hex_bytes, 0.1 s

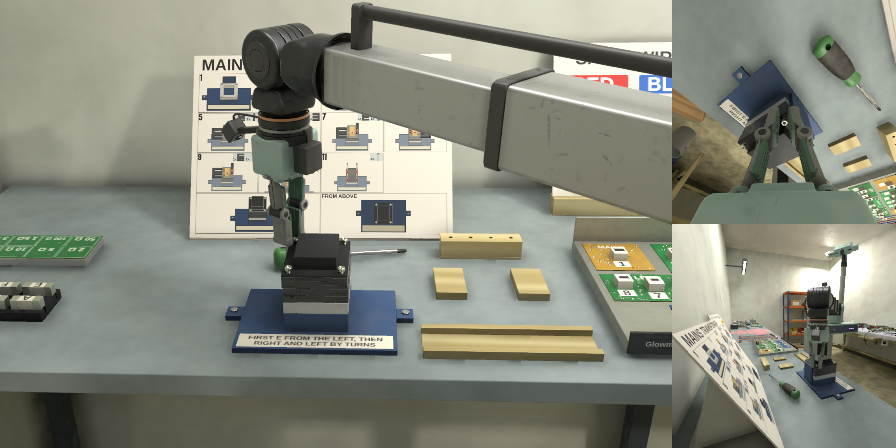R -68 401 868, 0 100 0, 60 0 80, 12. Base. Camera 505, -1 41 91, 100 2 0

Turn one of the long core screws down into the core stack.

8027E48007F480560FFFC800800800
